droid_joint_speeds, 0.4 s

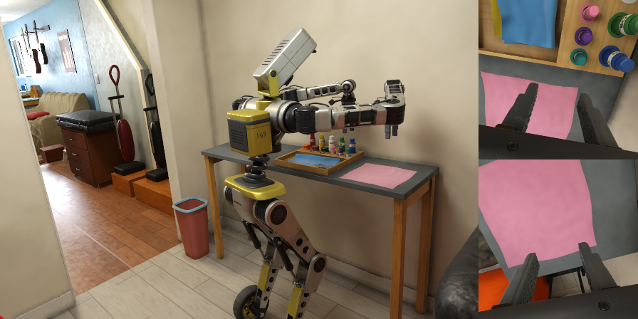R joints 90 39 -79 78 88 -101 -59, 527 -232 181, 0 0 -100, 99 14 0, 50. L joints 93 5 -82 67 -90 98 -19, 496 -17 182, 0 0 -100, 99 14 0, 49. Torso joints 379. Base. Camera -843 -1199 598, 49 82 -29, 84 -53 -9

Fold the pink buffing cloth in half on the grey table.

[0.00, -0.01, 0.00, -0.01, 0.00, 0.00, 0.00, 0.55, 0.00, 0.00, 0.00, 0.00, 0.00, 0.00, 0.00, 0.55, 0.000, 0.034, -0.001, -0.311]
